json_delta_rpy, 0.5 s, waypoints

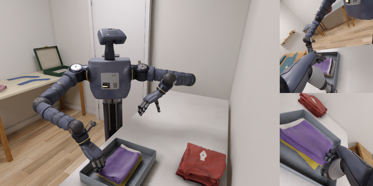R 590 -55 70, -1 -3 -100, 55 83 -3, 29, tips 15 25 124, 21 69 125, 4 69 125, -13 69 121, -28 71 109. L 389 236 262, 0 0 -100, -11 99 0, 96, tips 15 10 124, 21 -104 125, 4 -104 125, -13 -105 122, -28 -102 103. Base. Camera 1320 73 742, -93 10 -36, 10 99 2

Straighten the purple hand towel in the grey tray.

{"right": {"position": {"x": -2.6, "y": -3.1, "z": 37.2}, "rotation": {"roll": 3.1, "pitch": -1.7, "yaw": -0.6}, "grip": 0.51, "thumb": {"thumb_x": -0.1, "thumb_y": -10.2, "thumb_z": 0.0}, "index": {"index_x": 0.0, "index_y": 10.5, "index_z": 0.0}, "middle": {"middle_x": 0.0, "middle_y": 10.4, "middle_z": 0.0}, "ring": {"ring_x": 0.0, "ring_y": 10.5, "ring_z": 0.0}, "little": {"little_x": 0.0, "little_y": 10.4, "little_z": 0.0}}, "left": {"position": {"x": -0.3, "y": 0.3, "z": 0.0}, "thumb": {"thumb_x": 0.3, "thumb_y": -0.8, "thumb_z": -0.1}, "index": {"index_x": -0.1, "index_y": -0.2, "index_z": -0.1}, "middle": {"middle_x": 0.1, "middle_y": -0.2, "middle_z": 0.0}, "ring": {"ring_x": 0.7, "ring_y": 0.3, "ring_z": -0.5}, "little": {"little_x": 0.2, "little_y": -0.2, "little_z": 0.1}}}
